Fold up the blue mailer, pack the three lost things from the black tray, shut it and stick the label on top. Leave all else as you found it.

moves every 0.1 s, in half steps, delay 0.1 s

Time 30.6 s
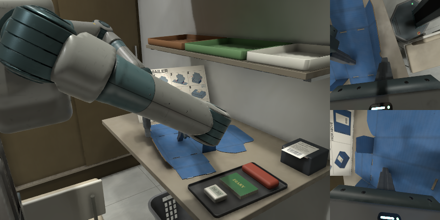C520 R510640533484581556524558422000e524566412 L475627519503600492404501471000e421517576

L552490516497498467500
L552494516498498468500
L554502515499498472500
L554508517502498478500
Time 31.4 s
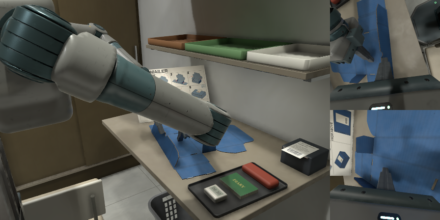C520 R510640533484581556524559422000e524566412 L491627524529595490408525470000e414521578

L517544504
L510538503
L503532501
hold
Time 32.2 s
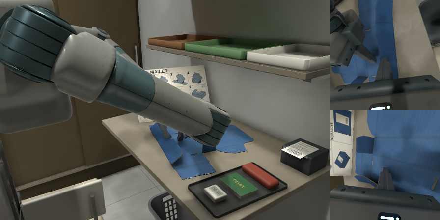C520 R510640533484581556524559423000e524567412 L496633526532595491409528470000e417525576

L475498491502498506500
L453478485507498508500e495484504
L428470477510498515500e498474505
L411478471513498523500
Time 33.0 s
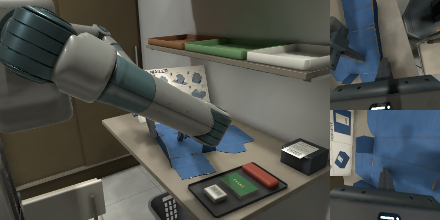C520 R510640533484581556524558422000e524567412 L480630521518598501406517471000e418522576

L437508573498488516500
L444506590496488512500e430476520
L448504596496488510500e428474519
L456504600497488510500e437474515
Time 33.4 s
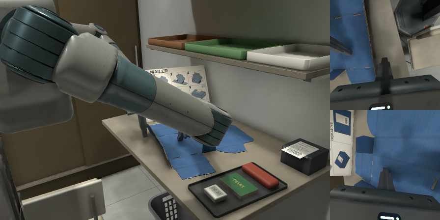C520 R510640533484581556524559422000e524567412 L469632530506600502406507466000e411520578

L465502594497488510500
L472500585497488508500e449492508
L481500560e463502504
hold
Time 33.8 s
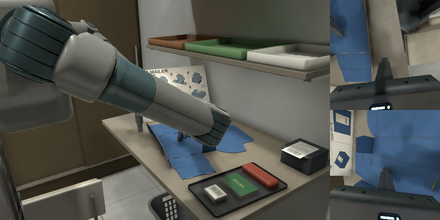C520 R510640533484581556524558422000e524567412 L463632545501600500408501460000e401517581

hold
hold
hold
L527496502500484500500
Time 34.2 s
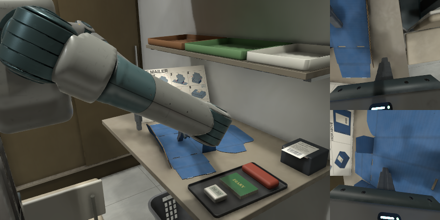C520 R510640533484581556524558422000e524567412 L461633550500600500409500458000e398517581

L551496509500468500500
L563494522500456500500
L561494534501452502500
L560494536502450499500
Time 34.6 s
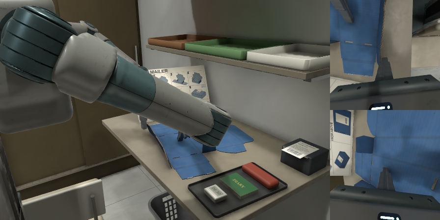C520 R510640533484581556524559422000e524567412 L468632552500600500417500444000e402518580

L563496533502450499500
L572496518502448499500
L578496505500448500500e567510484
L577496488500448500500e574506481
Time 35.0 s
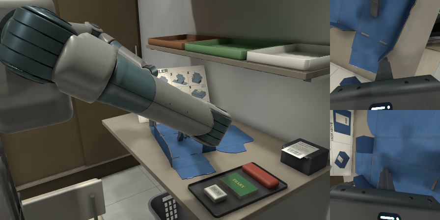C520 R510640533484581556524558422000e524567412 L479632556500600500437500423000e409519579

L570498476502450499500
L560504461502450499500
L551508449501450497500
L537516442499450498500
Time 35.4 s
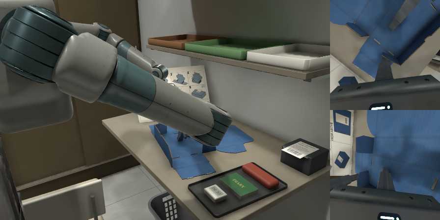C520 R510640533484581556524558422000e524567412 L490632553499600500461500408000e420520576

L525520438499450498500
L512518445497458499500
L506514457493464499500
L502512467490470497500
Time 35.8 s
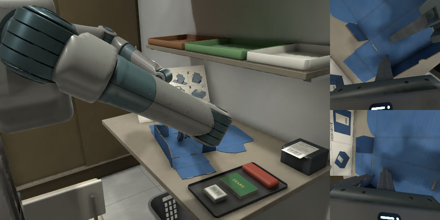C520 R510640533484581556524559422000e524567412 L494635544500600500486500401000e426524573

L499512470488474498500
L498510473488474498500
L496510474488476498500e496510500
L495508472488474498500
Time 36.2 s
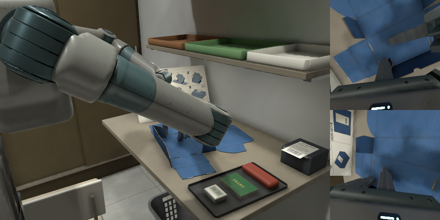C520 R510640533484581556524558422000e524567412 L494637539501600494502494400000e425527573

L493506473488476498500
L493506473489474500500
L492504475489476500500
L490504476489474500500
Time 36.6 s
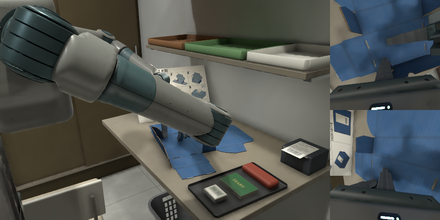C520 R510640533484581556524558422000e524567412 L493638535503599488516488402000e423528574

L491502473487476499500
L499502455481482497500
R497516493 L508500441476490495500
R500496485 L515496446477496486500
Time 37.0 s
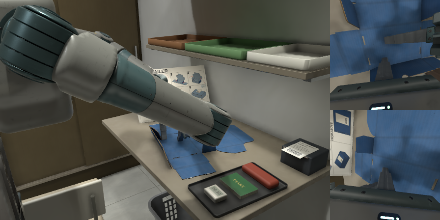C520 R510640533484581556524558422000e524567412 L492638530506598481528480406000e421530574

R505476476 L518494465482498482500
R507474475 L515492483491498482500
R506476483 L507494491495500489500
hold
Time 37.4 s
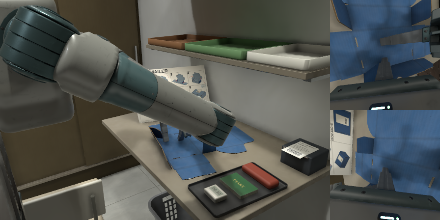C520 R511637530484582555524557422000e526565409 L495638524515595471527468409000e416533575

hold
hold
hold
hold
hold
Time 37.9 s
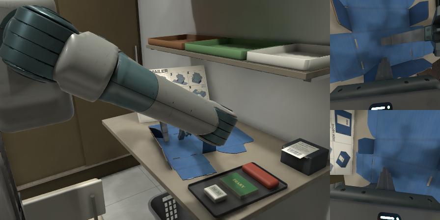C520 R511636530484582555524557422000e526565409 L495638524516594471526468409000e416533575

L497500497
hold
hold
hold
R510496466487500490530e515476500 L507498486
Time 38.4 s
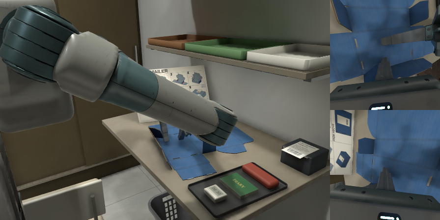C520 R511636530484582555524557422000e526565409 L495638524516594471526468409000e416533575

R522490433474502483500 L517496478
R533486407463502474500 L529496482500498496500
R538486396458504472500 L537496496501496491500e519502494
R539486394456504470500 L538496513500494489500
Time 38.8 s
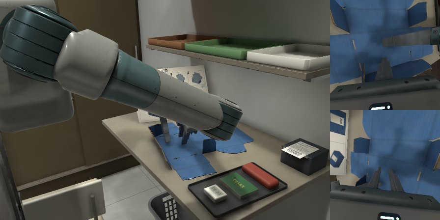C520 R514635522490588546527547416030e530560408 L497638522516594471526468409000e418533574

R537486401458504472500e522448513 L532496521500496489500
R526488427468504480500 L521496520501498491500
R515492457482502488500
hold
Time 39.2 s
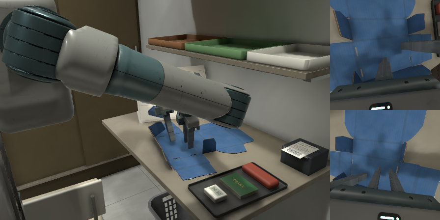C520 R520634507505597526530523408030e534552408 L502637525522593471526466410000e418533574

R503498490
hold
hold
hold
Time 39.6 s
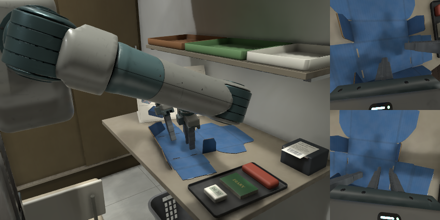C520 R521633505507597522530519407030e535551408 L503637526523593472526466410000e418533574

R497498499
hold
R497500499
hold
hold
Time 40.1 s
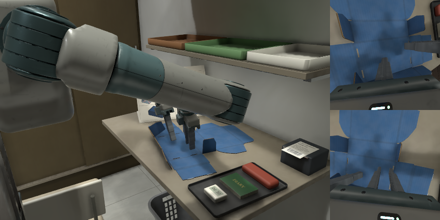C520 R520633505507597522530519407030e535551408 L503637526523593472526466410000e418533574

hold
hold
R515492472485502491500 L500500500500500500538
R533488454475502482500 L502502504
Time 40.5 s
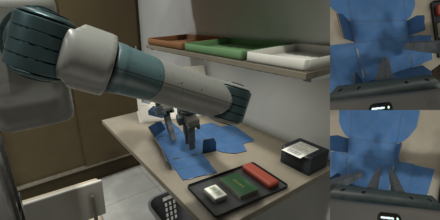C520 R521634504508598521530517406030e535551409 L503637526523593472526466410006e418533574

R569478461473502481500 L501502508
R595474485481502484500e505458533 L501502508
R604472507487502488500 L502506504
R590476515492502490500 L501510502
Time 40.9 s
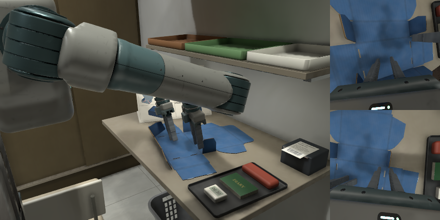C520 R531631500517598509530504405030e535546412 L503638527523593471526466410038e418534574

R560482515 L500514500
R531490507 L499516498
L499516498
hold
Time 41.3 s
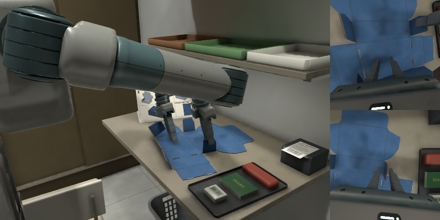C520 R541628503520598506530500405030e535542416 L503639527523593472526466410037e418534574

hold
R502500499
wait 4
R502498499
hold
hold
hold
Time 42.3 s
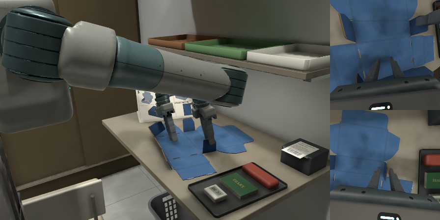C520 R541628503520598506530500405030e535543416 L503639527522593472526466410037e419534574

R501500497500500500497
hold
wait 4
R500498500500500500497
hold
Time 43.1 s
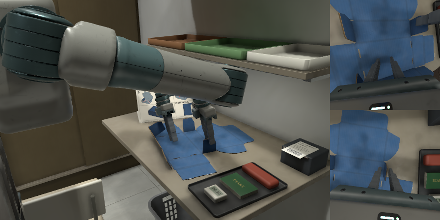C520 R542628503520598506530500405027e535543416 L503639527522593472526466410037e419534574

R500498500500500500497
hold
R501500497500500500497
hold
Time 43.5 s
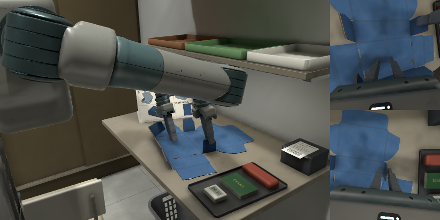C520 R542628503520598506530500405021e535543416 L503639527522593472526466410037e419534574

R501500497500500500497
hold
R499498498500500500497
hold
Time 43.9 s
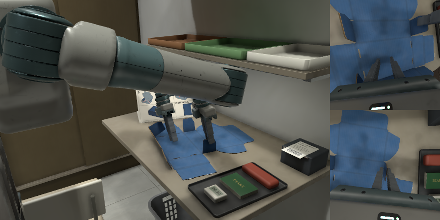C520 R542628503520598506530500405015e535543416 L503639527522593472526466410037e419534574

R499498498500500500497
hold
R501500497500500500497
hold
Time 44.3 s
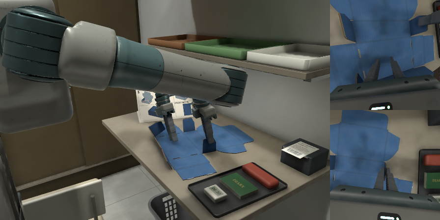C520 R542628503520598506530500405008e535543416 L503639527522593472526466410037e419534574

R498498496
R491494493502500495500
R479488491504500488500
R467484488505500485500
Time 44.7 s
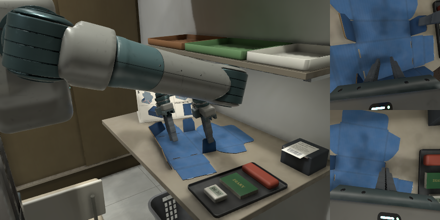C520 R541628503521598507530500405002e535543416 L503639527522593472526466410037e419534574

R460482486504500483500
R456484488504500483500
R454488488506498483496e499498503
R452492489506498483500
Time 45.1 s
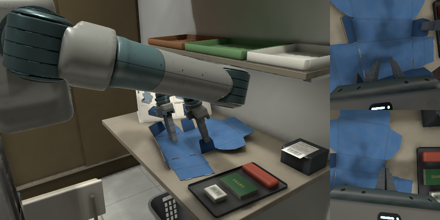C520 R537626501531595509529500404003e536543414 L503639527522593472526466410037e419534574

R450496488507498484500
R446500489505496485508 L503514501
R444506490504492488500
R444514490504490488500
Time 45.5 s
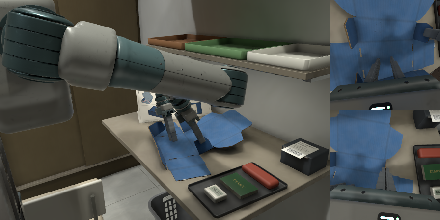C520 R530625498544589512526500404003e534544416 L503639527521594472527467410037e419534574

R449520491506494487508
R451528490506494487500
R458532491505496485500e478530515
R462536492505496485500e476530516
